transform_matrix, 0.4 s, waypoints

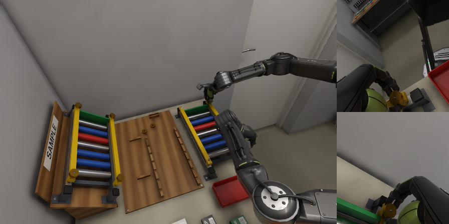R 576 -336 94, 0 0 -100, 46 -89 0, 21, tips 13 28 124, 24 65 125, 6 64 125, -10 42 56, -22 42 51. L 385 -62 93, -1 0 -100, 80 60 0, 21, tips 14 -28 124, 24 -65 125, 6 -64 125, -10 -42 56, -22 -42 51. Base. Camera 504 471 782, 26 -67 -70, -95 -31 -6
right matrix: 0.889 0.459 -0.003 0.576 0.459 -0.889 -0.002 -0.336 -0.003 0.000 -1.000 0.094; gripper: 0.021; thumb: 0.013 0.028 0.124; index: 0.024 0.065 0.125; middle: 0.006 0.064 0.125; ring: -0.010 0.042 0.056; little: -0.022 0.042 0.051
left matrix: -0.601 0.799 -0.005 0.385 0.799 0.601 0.004 -0.062 0.006 -0.002 -1.000 0.093; gripper: 0.021; thumb: 0.014 -0.028 0.124; index: 0.024 -0.065 0.125; middle: 0.006 -0.064 0.125; ring: -0.010 -0.042 0.056; little: -0.022 -0.042 0.051
base: 0.000 0.000 0.000

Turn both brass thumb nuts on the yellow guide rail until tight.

right matrix: 0.309 0.951 -0.002 0.575 0.951 -0.309 -0.006 -0.337 -0.006 0.000 -1.000 0.095; gripper: 0.028; thumb: 0.012 0.025 0.124; index: 0.024 0.068 0.125; middle: 0.006 0.067 0.125; ring: -0.011 0.043 0.056; little: -0.021 0.041 0.051
left matrix: -0.991 0.135 0.000 0.384 0.135 0.991 0.006 -0.061 0.001 0.006 -1.000 0.093; gripper: 0.027; thumb: 0.016 -0.026 0.124; index: 0.024 -0.068 0.125; middle: 0.006 -0.066 0.125; ring: -0.010 -0.041 0.057
base: 0.001 0.000 0.000
